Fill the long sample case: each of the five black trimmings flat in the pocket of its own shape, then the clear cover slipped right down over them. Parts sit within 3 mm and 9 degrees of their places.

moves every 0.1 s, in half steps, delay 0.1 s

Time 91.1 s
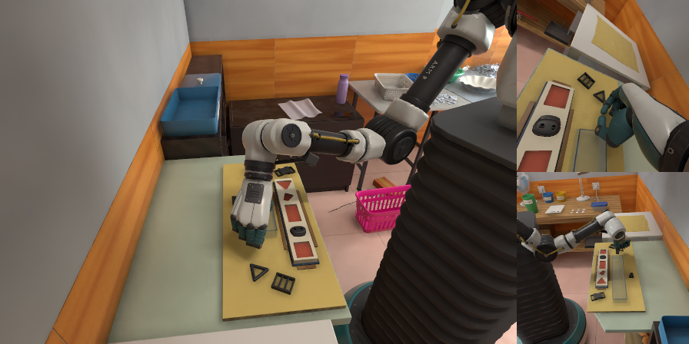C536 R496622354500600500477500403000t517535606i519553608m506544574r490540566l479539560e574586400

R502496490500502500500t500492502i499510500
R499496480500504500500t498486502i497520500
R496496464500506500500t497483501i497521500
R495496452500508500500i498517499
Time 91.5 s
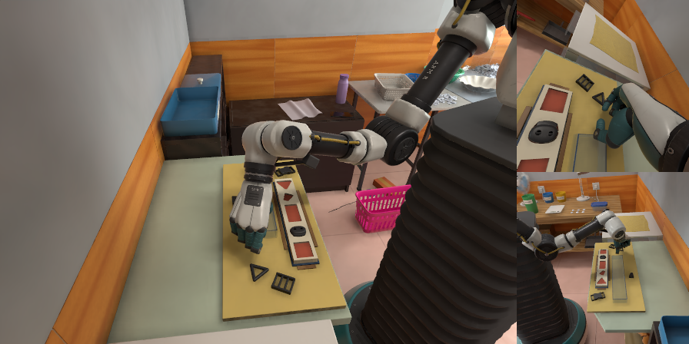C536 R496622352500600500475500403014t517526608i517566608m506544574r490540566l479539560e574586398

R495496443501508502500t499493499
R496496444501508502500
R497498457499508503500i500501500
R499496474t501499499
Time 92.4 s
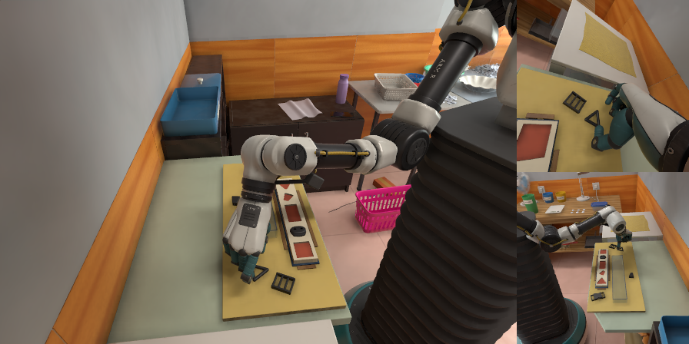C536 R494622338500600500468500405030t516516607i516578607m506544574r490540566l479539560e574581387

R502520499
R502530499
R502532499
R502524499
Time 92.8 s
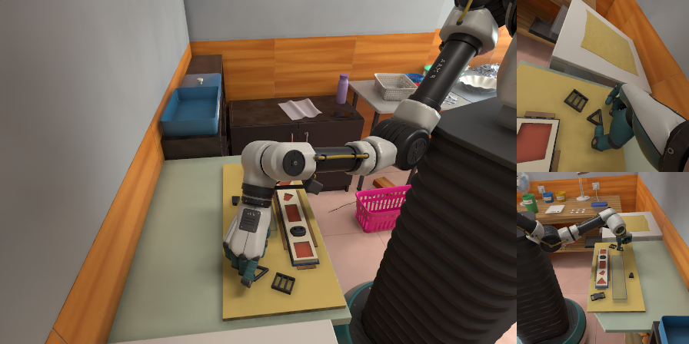C536 R494626338500600500468500405030t516516607i516578607m506544574r490540566l479539560e574582387

R503516501
hold
R504502498
hold
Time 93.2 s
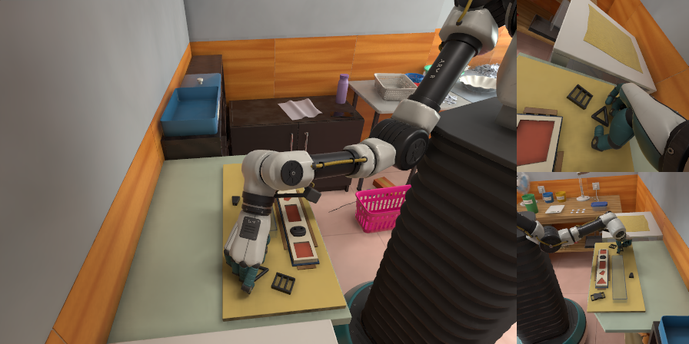C536 R494630338500600500468500405030t516516607i516578607m506544574r490540566l479539560e574582388

hold
R502498499t501505499i501495500
hold
hold
Rt500503500i500495500
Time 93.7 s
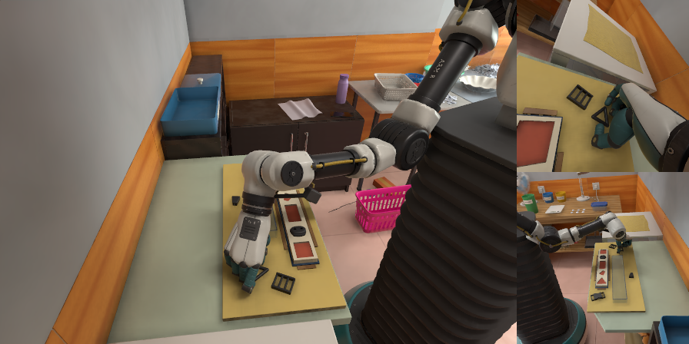C536 R494630338500600500468500405024t517520606i517574607m506544574r490540566l479539560e574582387

Ri500495500
Rt500502500i500495500
Rt500501500i500500501
Rt500499500i500499500m500500499r500500499l500501499
R502500499t500501500i501497499m500500497r500500497l500500497
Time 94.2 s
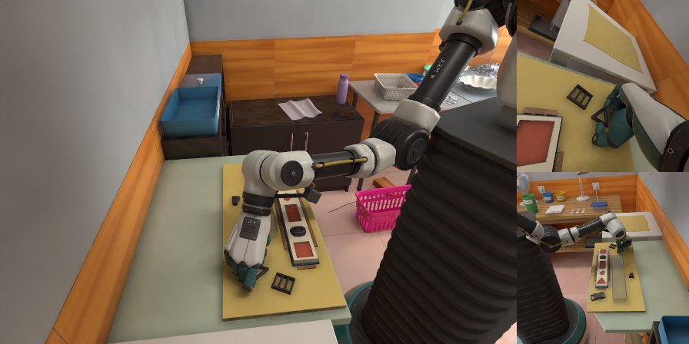C536 R494630338500600500468500405020t516522606i517570608m506544574r490540566l479539560e574582388

Rl501500497
Rt500504499i500495499m500500497r500500497l501500497
Ri500496499m500500497r500500497l501501497
R504498498m500500497
Rm500500497r500500497l500500498
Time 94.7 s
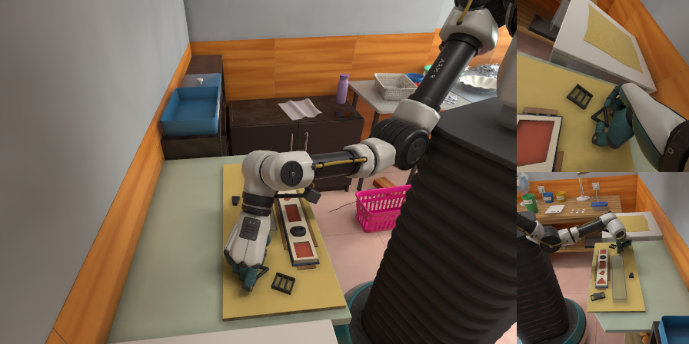C536 R494630338500600500468500405019t517523606i517569607m506544570r490540562l479539556e574582388

Rm500500497r500501497l500500498
hold
Rm500500497r500501498l500501498
hold
R502494499
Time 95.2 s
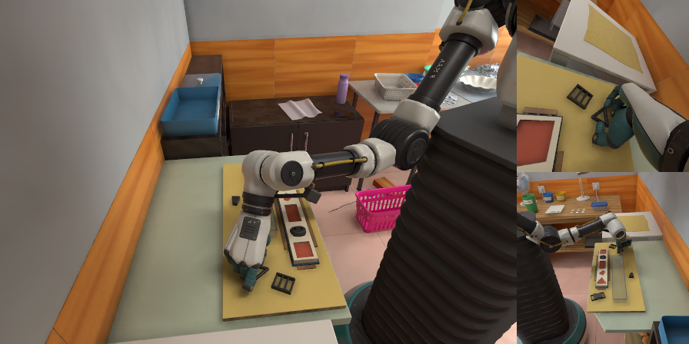C536 R494630338500600500468500405019t517523606i517569607m506544566r490541559l479540553e574582388

R504488498r500501499l500501500
R504478505
R508468512500498500500
R512464534500494500500
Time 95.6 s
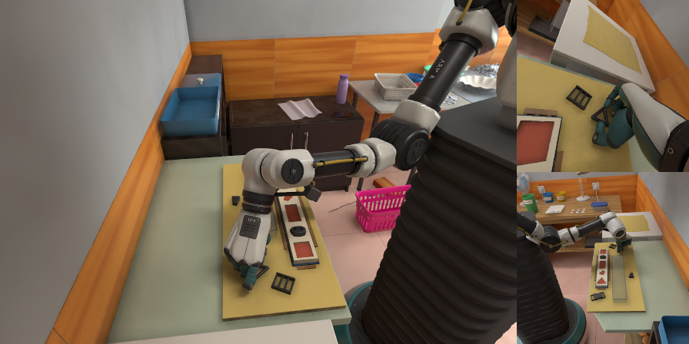C536 R494628339500600500468500405019t517523606i517570608m507544565r490542558l478541552e574582388

R520466561500488500500
R528474591500484500500
R533482611500480500500
R537490620500480500500
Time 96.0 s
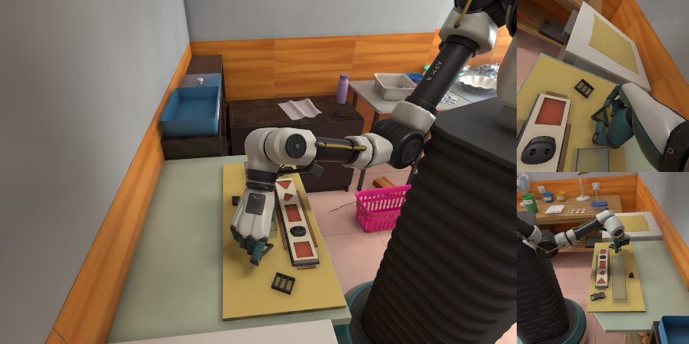C536 R497622350499600500475500403019t517523606i517570608m506544565r490542558l478541552e576586397

R537492620499480498500
R537494620499478498500
R535496621502478499500
R536498618502478499500
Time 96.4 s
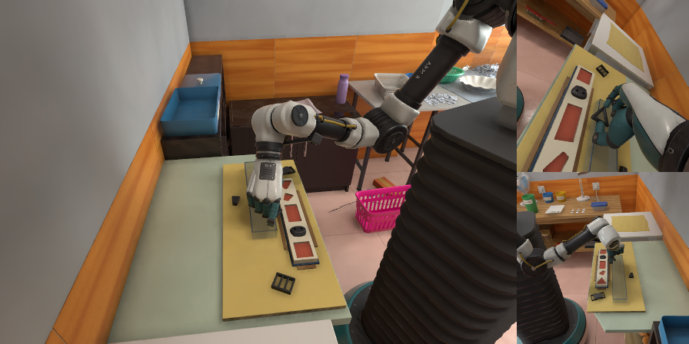C536 R504621375499600500489499401019t517523606i517570608m506544565r490542558l478541552e578590422

R534498612499480498500
R530500601499482498500
R526504583499486498500
R520508555499490498500t500501499
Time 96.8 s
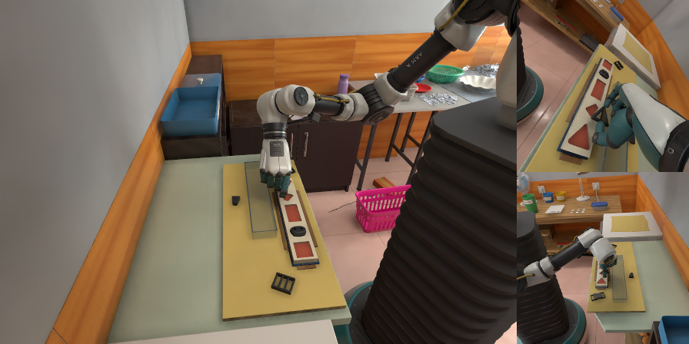C536 R511621398499600500504500400019t517523606i517570608m506544565r490542558l478541552e580582451

R510512531
R503510512i500497499m500500501r500500501l501499501
R501504502m500500502r500500502
Rm500500503l501499502
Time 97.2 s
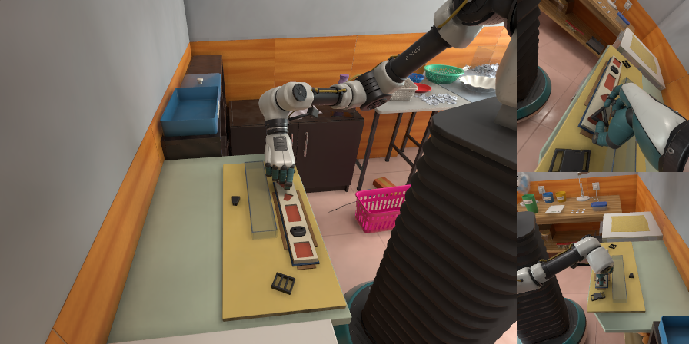C536 R513624407500600499508499400019t517523606i517570608m507544565r490542558l478541553e582578460

R502498499
hold
hold
R500502500503502501500
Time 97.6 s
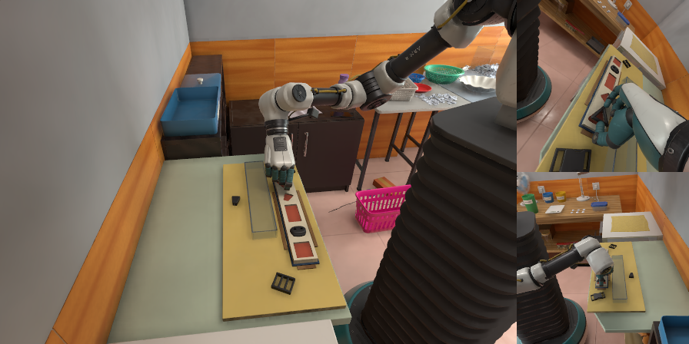C536 R513624407500600499508499400019t517523606i517570608m506544568r490542560l479540554e582578460

R498508501503506501500
R497510499
R499506498500504500500
R501502497
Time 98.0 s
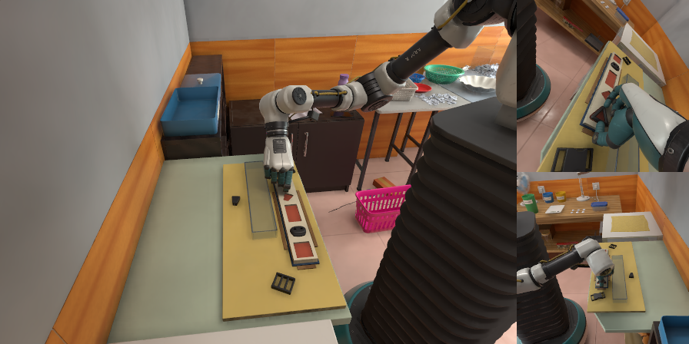C536 R513626407500600500505500400019t517523606i517570608m506544568r490542560l479540554e583578459

hold
hold
Rt500501500i500498500
Rt499500500i500499500
Rt500498500i500502500
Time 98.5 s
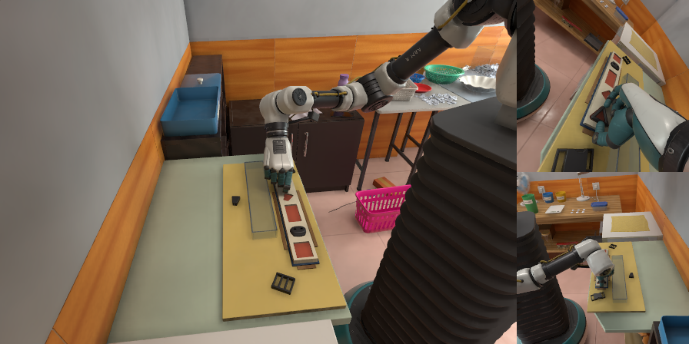C536 R513626407500600500504500400019t517523606i517570608m506544568r490542560l479540554e583579459

Rt500496500i500504500
Rt500496500
Rt500498500
Ri499503501
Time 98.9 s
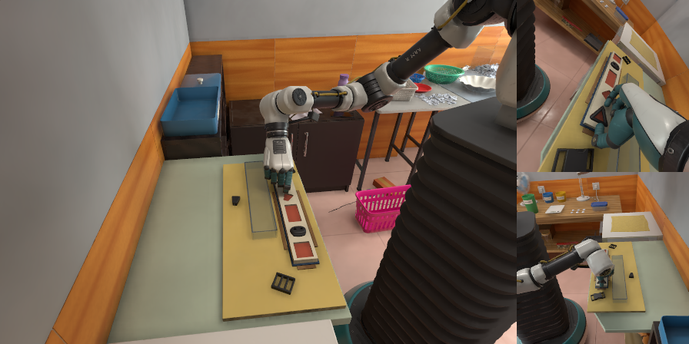C536 R513626407500600500504500400024t516519606i517573607m506544568r490542560l479540554e583579459

hold
R502492499
R502482499
R496466497i500501500m500500501r500500501l500500501
R490446494m500500504r500499503l500500502
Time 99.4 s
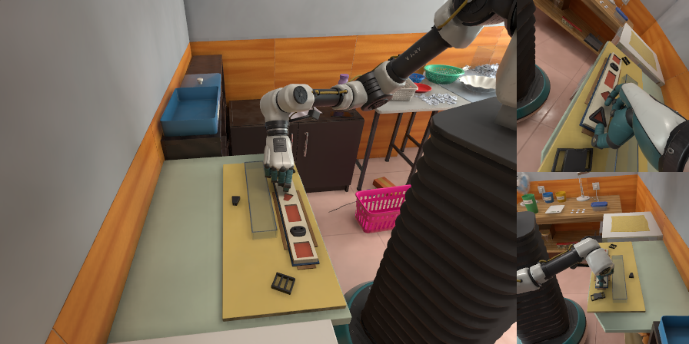C536 R513624407500600500504500400025t516519606i516575608m506544568r490542560l479540554e583578460

R476442487500502500500m500500505r500499505l500500503
R454456478500504500500r500498503
R446476475500506500500m500500503r500499503
R455488479r500500502l500500502
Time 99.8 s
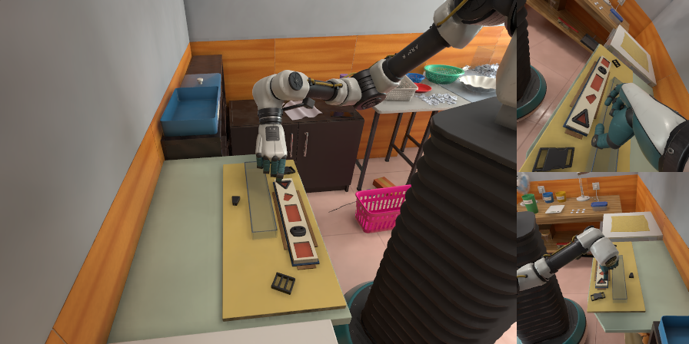C536 R506615404500600500502500400025t517519606i516575608m506544573r490540564l479540557e577576458

R474494488500502500500
hold
Rl500499501
hold
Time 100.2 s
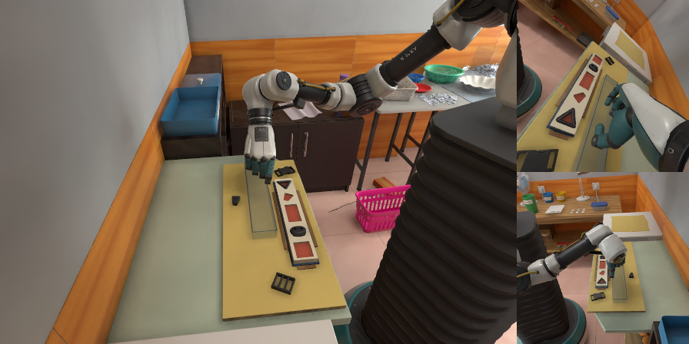C536 R501614402500600500501500400025t517519606i516575608m506544574r490540566l478540559e572578451

hold
hold
Rt500498504i500503505m499500504
Rt502491513i501513514m499505523
Rt501480517i503523516m498528544
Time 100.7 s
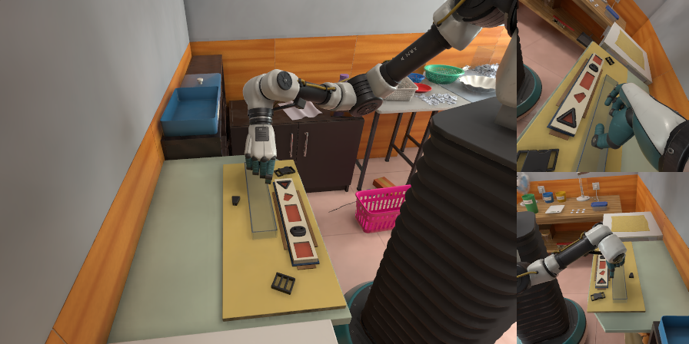C536 R501614402500600500501500400026t516519607i516576609m506544575r490540566l478539560e572578451

Rt498473512i505524510m499551544
Rt498478505i505513504m499550528
Rt499488500i505504501m503535508
Rt499495499i503503499m502519500
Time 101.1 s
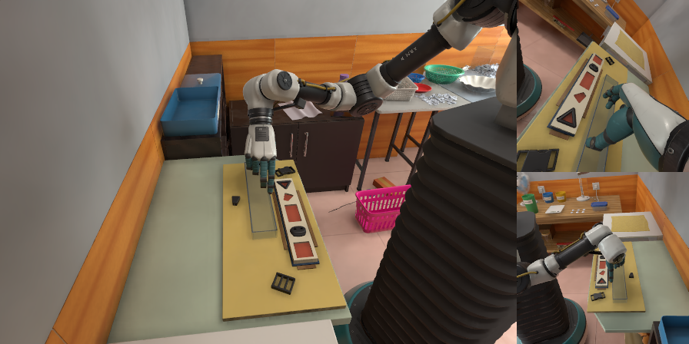C536 R501614402500600500501500400087t516493624i521603625m504587625r490540566l478539560e572578451

hold
Rm501505500
hold
R499498498t500506501i501499500m500495500
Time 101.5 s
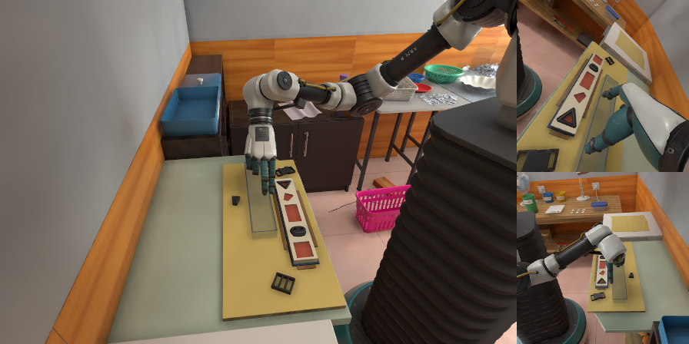C536 R501614402500600500501500400096t515488623i523602626m506606625r490540566l478539560e572578451

R496498495t500517502i501490500m500488500
R490496494500502500500m500488500
R474496488500504500500t500513500m500487500
R460496481500504500500t500511500i500493499m500488500
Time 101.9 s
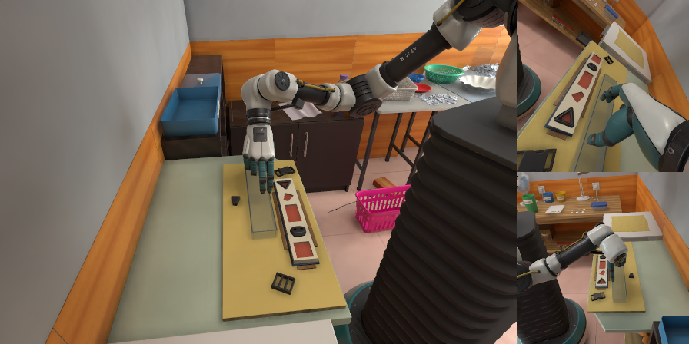C536 R500614402500600500500500400075t515503625i524592626m506595625r490540566l478539560e572578450

R441498475500506500500t500505499i500490499m500488500
R428498470501508502500t500506500i500490500m500495500
R430502469501508502500i500495500m500496500
R441504473501506502500t500504500i500499500m500499500
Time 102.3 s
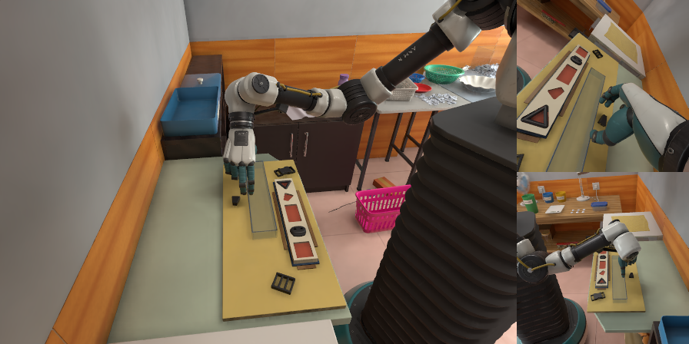C536 R487615397500600500495500400056t515511624i524582625m506583625r490540566l478539560e563577437

R463508482t500501500i500499500m500498500
R484510490501502502500t500503500i500498500m500498500
R497508499t500499500i500499500m500499500
hold
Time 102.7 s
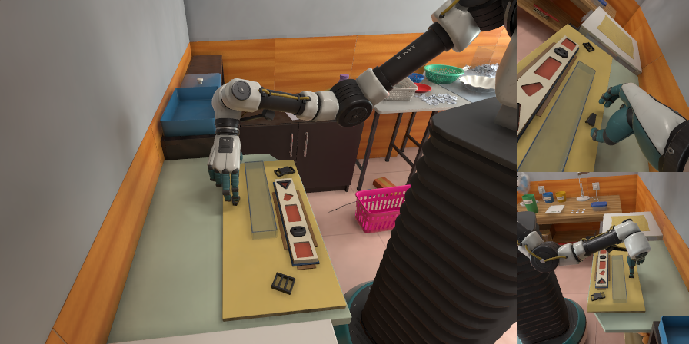C536 R480617394500600500493500400051t515514624i524580625m506581625r490540566l478539560e557574428

Ri500501500
hold
hold
R503506496t500505500i500495500m500495500
R504518498
